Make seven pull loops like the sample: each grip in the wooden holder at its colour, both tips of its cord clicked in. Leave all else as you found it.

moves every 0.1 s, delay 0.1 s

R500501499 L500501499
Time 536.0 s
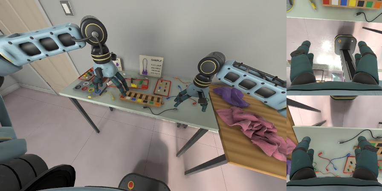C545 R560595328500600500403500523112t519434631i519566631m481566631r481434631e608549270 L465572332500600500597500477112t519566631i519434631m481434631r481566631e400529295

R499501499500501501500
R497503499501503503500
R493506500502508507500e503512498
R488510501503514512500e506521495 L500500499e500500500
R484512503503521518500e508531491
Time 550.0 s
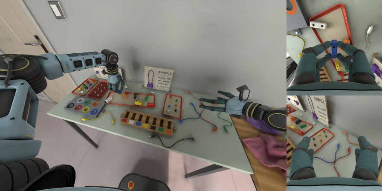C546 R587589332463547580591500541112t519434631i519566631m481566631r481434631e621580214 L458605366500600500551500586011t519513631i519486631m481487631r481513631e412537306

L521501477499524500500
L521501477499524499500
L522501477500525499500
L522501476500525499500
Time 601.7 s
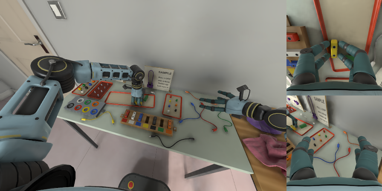C546 R587589332463547580591500541112t519434631i519566631m481566631r481434631e621580214 L491620354500600500528500596018t519517631i519482631m481483631r481517631e431541313

Lt500495500i500505500m500506500r500495500
Lt500499500i500501499m500502499r500498499
Lt500497498i500508497m500508497r500492497
Lt500493496i500514494m500514493r500486494
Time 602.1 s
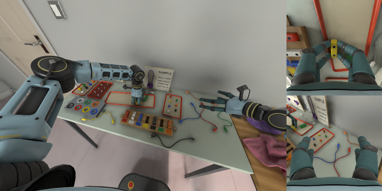C546 R587589332463547580591500541112t519434631i519566631m481566631r481434631e621580214 L491620354500600500528500596013t519514632i519485632m481486632r481515632e431541313

L499499499t500490496i500517493m500517492r500483493
L499493499
L499486499r500484493
L500477498500505500500t500491496i500515494
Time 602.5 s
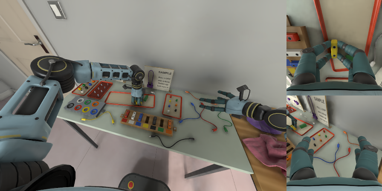C546 R587589332463547580591500541112t519434631i519566631m481566631r481434631e621580214 L491620354500600500528500596011t519513630i519486631m481487631r481514631e430541313

L501471497500510500500e498483496
L503473495500516500500e500485497
L504478494500520500500e499489497
L504484492500522500500
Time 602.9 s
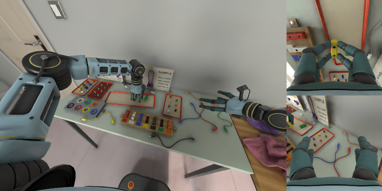C546 R587589332463547580591500541112t519434631i519566631m481566631r481434631e621580214 L491611353500600500536500593011t519513630i519486631m481487631r481514631e430537312

L504488491500524500500
L505491489500524500500
L506493488500524500500
L506495487500524500500
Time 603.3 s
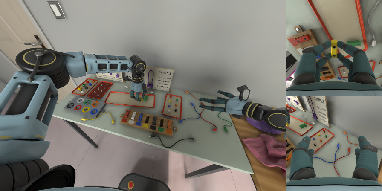C546 R587589332463547580591500541112t519434631i519566631m481566631r481434631e621580214 L493606351500600500559500581011t519513630i519486631m481487631r481514631e429535312

L506497486500524500500
L507498485500524500500
L507500484500524500500
L507500483500524500500
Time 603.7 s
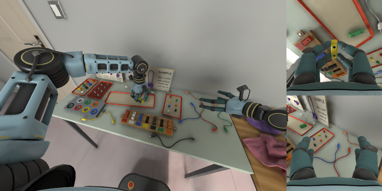C546 R587589332463547580591500541112t519434631i519566631m481566631r481434631e621580214 L495605347500600500579500562011t519513630i519486631m481487631r481514631e429535312

L507501483500524500500
L508501483500524500500
L508501482500524500500
L508501482500524500500
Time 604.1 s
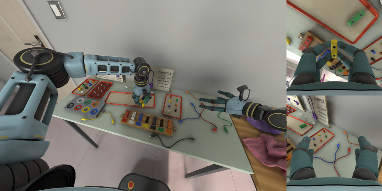C546 R587589332463547580591500541112t519434631i519566631m481566631r481434631e621580214 L497605342500600500591500541011t519513630i519486631m481487631r481514631e429535312

L508501482499524500500e503497500
L508501481499524500500
L508502481500524500500
L508503480500524500500
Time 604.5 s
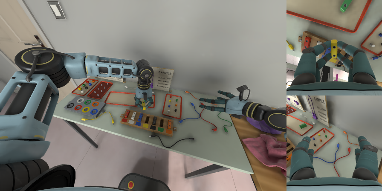C546 R587589332463547580591500541112t519434631i519566631m481566631r481434631e621580214 L501605336500600500599500511011t519513630i519486631m481487631r481514631e430535312

L509505479500524499500
L509510476500522499500
L509515474500519500500
L507518476500513500500
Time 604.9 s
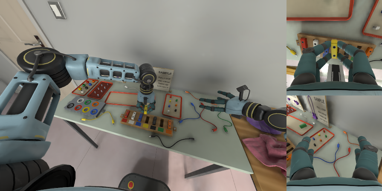C546 R587589332463547580591500541112t519434631i519566631m481566631r481434631e620580214 L504607329500600500599500484011t519513630i519486631m481487631r481514631e431535312

L505517481
L502513489
hold
hold
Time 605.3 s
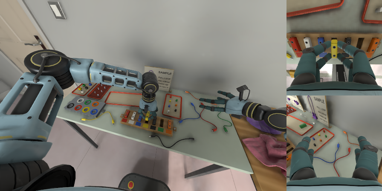C546 R587589332463547580591500541112t519434631i519566631m481566631r481434631e620580214 L506612323500600500596500473011t519513630i519486631m481487631r481514631e432537313

hold
L500500499
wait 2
L499505499499501500500
L499511499
L499515499
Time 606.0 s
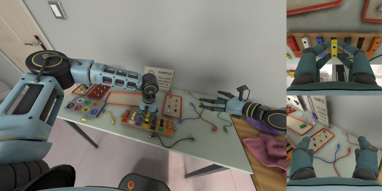C546 R587589332463547580591500541112t519434631i519566631m481566631r481434631e620580214 L506613322500600500596500473011t519513630i519486631m481487631r481514631e432537313

L499516500
L499514500
L499512499
hold
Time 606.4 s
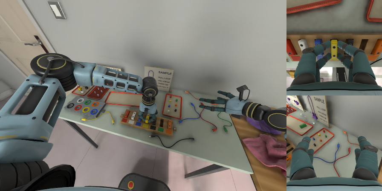C546 R587589332463547580591500541112t519434631i519566631m481566631r481434631e620580214 L506617322500600499596500472011t519513630i519486631m481487631r481513631e433540313

hold
hold
Lt500496499i500508497m500508497r500492497
Lt500499500i500499500m500500501r500500501
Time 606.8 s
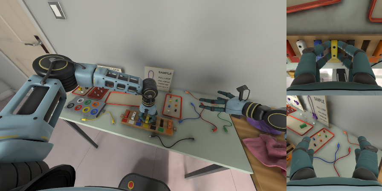C545 R587590333463547580591500542112t519434631i519566631m481566631r481434631e621581216 L506620323500600499596500473011t519513630i519486631m481487631r481514631e434541314

Lt500502500i500498500m500498500r500502500
Lt500504500i500496500m500496500r500504500
Lt500504500i500496500m500495500r500504500
Lr500504500
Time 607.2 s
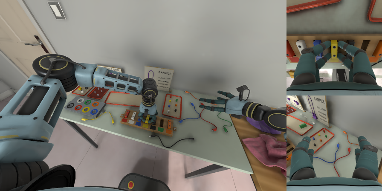C546 R587589332463547580591500541112t519434631i519566631m481566631r481434631e620580214 L506619322500600499596500472016t519517630i519484630m481485631r481516631e433540314

Li500496500m500496500r500504500
Lm500496500r500504500
L499500500i500496501m500496501
L499494500
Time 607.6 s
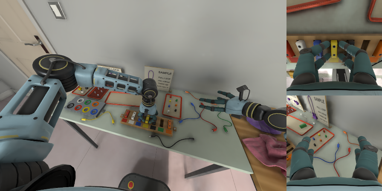C546 R587589332463547580591500541112t519434631i519566631m481566631r481434631e620580214 L506619322500600499596500472020t519518630i519482630m481482630r481519630e433540314

L499484506500501501500i500497501m500497501
L499473518500502500500i500499500
L499471533500504500500t500501500m500499500
L498477548500505500500t500502500
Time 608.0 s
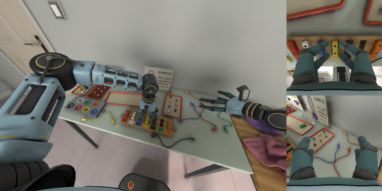C546 R587589332463547580591500541112t519434631i519566631m481566631r481434631e620580214 L506613326500600499596500471023t519518631i519479631m481479631r481520631e433539313

L498487557501506500500
L498494562501507500500e518505503
L497499564501507500500
L497501565502507500500
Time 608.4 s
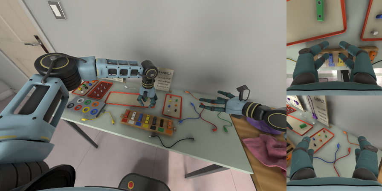C546 R587589332464547580591500541112t519434631i519566631m481566631r481434631e620580214 L505608344500600499593500464025t519520631i519479631m481479631r481520631e436539314

L497503559502506500500
L498505549502505499500
L498506533
L499505518
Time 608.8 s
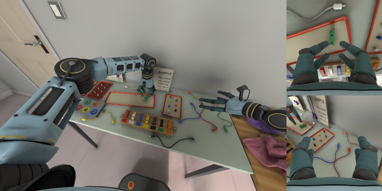C546 R587589332464547580591500541112t519434631i519566631m481566631r481434631e620580214 L505609363500600499591499458025t519520631i519479631m481479631r481520631e445543315

hold
L500501502
hold
hold
hold
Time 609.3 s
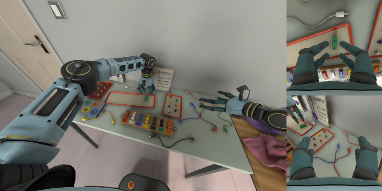C546 R587589332463547580591500541112t519434631i519566631m481566631r481434631e620580214 L505610366500600500591500457025t519520631i519479631m481479631r481520631e448545315

L499509498500501501500
L499518498500502501500
L499525497
L499527498500502500500
L499523498
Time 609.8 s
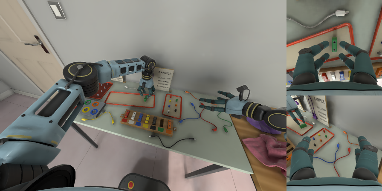C546 R587589332463547580591500541112t519434631i519566631m481566631r481434631e620580214 L505614366499600500590500456025t519520631i519479631m481479631r481520631e449547315

L499517499
L500510500
hold
L500502499
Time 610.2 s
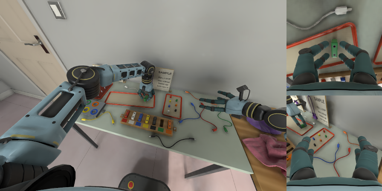C546 R587589332463547580591500541112t519434631i519566631m481566631r481434631e620580214 L505620365500600500589500455025t519520631i519479631m481479631r481520631e449550315

hold
hold
hold
Lt500496501i500504501m500505500r500496501
hold
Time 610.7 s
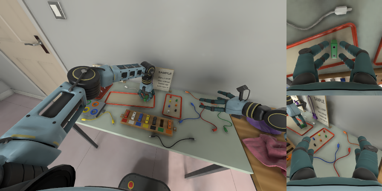C546 R587589332463547580591500541112t519434631i519566631m481566631r481434631e620580214 L505621365500600500589500455025t519520631i519479631m481479631r481520631e449550315

Lt500496500i500505500m500505500r500496500
Lt500494500i500506500m500505500r500494500
Lt500494500i500506500m500505500r500494500
Lt500495500i500506500m500505500
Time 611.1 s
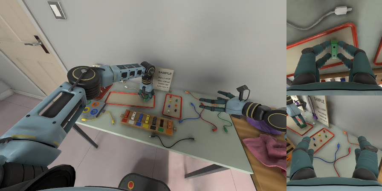C546 R587589332463547580591500541112t519434631i519566631m481566631r481434631e620580214 L505621365500600500589500455014t519515631i519485632m481485631r481515631e449550315

Lt500498499i500505498m500505498r500496498
Lt500494496i500512494m500511495r500490495
Lt500490494i500517491m500517492r500484492
Lt500489495i500517492
L499496499i500516493r500484493
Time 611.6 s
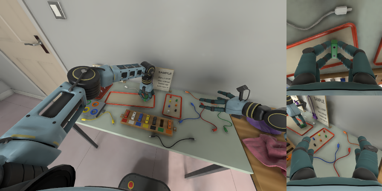C546 R587589332463547580591500541112t519434631i519566631m481566631r481434631e620580214 L505621365500600500589500455011t519513630i519487631m481487631r481514631e449550315

L499490499
L500479497500499500500
L502467493
L507462482500497500500
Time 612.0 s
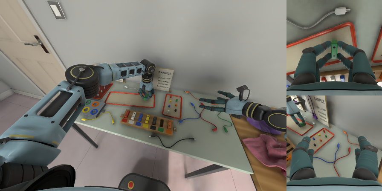C546 R587589332463547580591500541112t519434631i519566631m481566631r481434631e620580214 L505617365500600500590500456011t519513630i519487631m481487631r481514631e449549315

L513466467500495500500
L520476453500494500500
L523487445500493500500e493481497
L525495440500493500500e498484497
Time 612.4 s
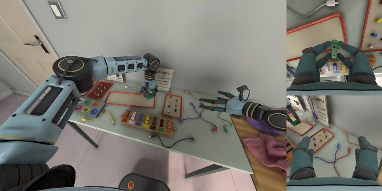C546 R587589332463547580591500541112t519434631i519566631m481566631r481434631e620580214 L509606355500600501592500460011t519513630i519487631m481487631r481514631e445542314

L525500439499493500500e502487497
L526502438499493499500e507491498
L525503439499494499500e511492498
L524507442499494499500
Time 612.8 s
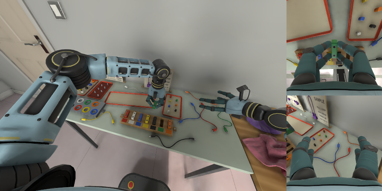C546 R587589332463547580591500541112t519434631i519566631m481566631r481434631e620580214 L518605335500600501595500468011t519513630i519487631m481487631r481514631e445537314

L521513449
L517518460499497500500
L511520472
L506517483
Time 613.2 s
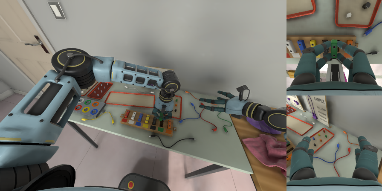C545 R587590333463547580591500542112t519434631i519566631m481566631r481434631e621581216 L525610320500600501596500473011t519513630i519487631m481487631r481514631e450537314

hold
L501505496
hold
hold
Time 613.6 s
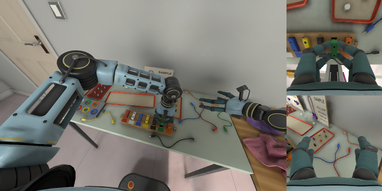C545 R587590333463547580591500542112t519434631i519566631m481566631r481434631e621581216 L526614317500600500596500473011t519513630i519487631m481487631r481514631e452539314

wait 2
L498506499
L498511499
L498515499
L499516499499500500500
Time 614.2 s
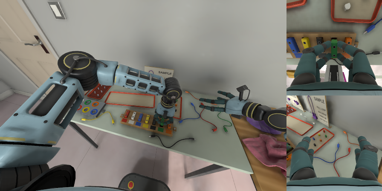C545 R587590333463547580591500542112t519434631i519566631m481566631r481434631e621581216 L526615317500600500596500473011t519513630i519487631m481487631r481514631e452540314

L500514499
L499511499
L499507499
hold
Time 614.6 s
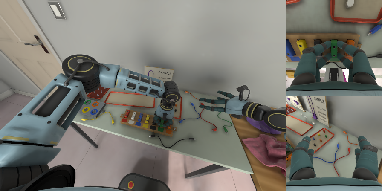C545 R587590333463547580591500542112t519434631i519566631m481566631r481434631e621581216 L526620317500600499596500473011t519513630i519487631m481487631r481514631e453542314

Lt500491497
hold
hold
Lt500495498i500508497m500508497r500492497
Lt500500499i500499500m500499500r500499500
